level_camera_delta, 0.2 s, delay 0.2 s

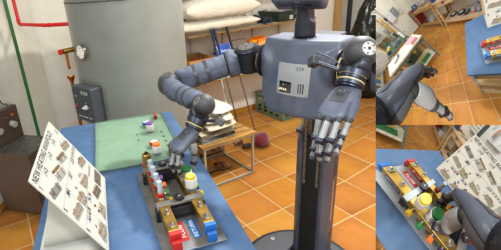R -51 573 1020, 0 100 0, -80 0 -60, 32, tips 15 22 124, 24 69 125, 6 69 125, -10 42 56, -22 42 51. L 291 375 738, 0 100 0, 70 0 71, 96, tips 15 12 123, 21 -106 124, 4 -106 125, -13 -107 122, -28 -104 102. Base. Camera 682, -3 38 93, 100 8 0

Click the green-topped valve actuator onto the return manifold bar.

R500514500501500500483t504540483i497480494m499481492r500500500l501500500 L500500500 B500500500
